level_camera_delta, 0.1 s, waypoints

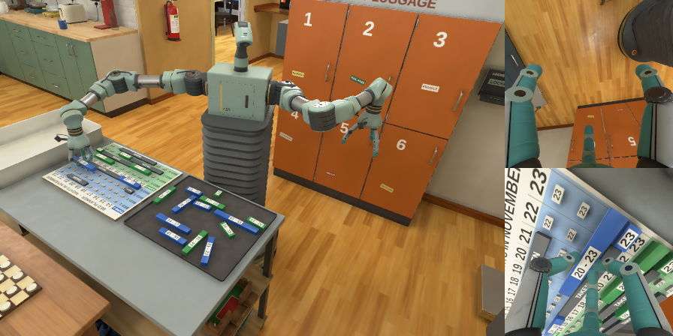R -744 853 1240, -1 100 0, 52 1 86, 16, tips 0 -23 147, 6 11 142, -7 11 141. L 510 647 1172, 0 100 0, -98 0 20, 142, tips 0 82 147, 71 -41 147, -71 -41 147. Base. Camera 904, 3 56 83, 100 -6 0

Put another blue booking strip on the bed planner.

R500510499499499501485t500523489i488485489m512486490 L500500500500500500500 B500500500
